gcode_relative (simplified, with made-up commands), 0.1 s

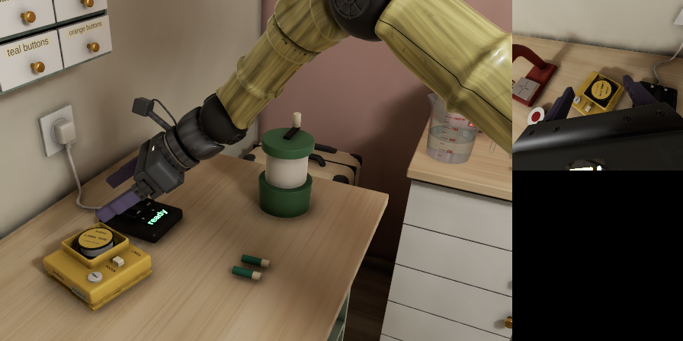R 485 -567 142, 79 -21 -58, -26 -97 0, 89. Camera 516 154 577, -31 -82 -49, -94 35 2

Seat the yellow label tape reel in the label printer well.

G91 G1 X-3.5 Y1.1 Z2.9
